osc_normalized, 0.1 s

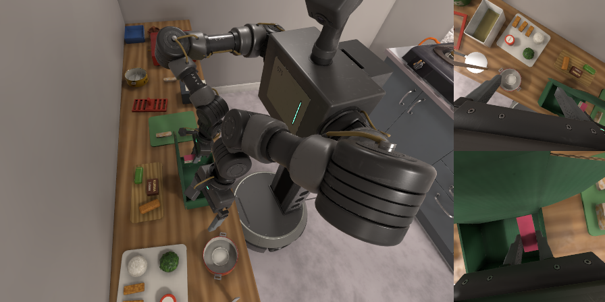R 442 -65 111, 34 -4 -94, -8 -100 1, 27. L 486 240 319, 37 6 -93, 16 -99 0, 110. Base. Camera 528 484 931, -22 -53 -82, -94 33 4

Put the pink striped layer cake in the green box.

[0.000, 0.000, 0.000, 0.000, 0.000, 0.000, 0.54, 0.000, 0.000, 0.000, 0.000, 0.000, 0.000, -1.00, 0.000, 0.000, 0.000]
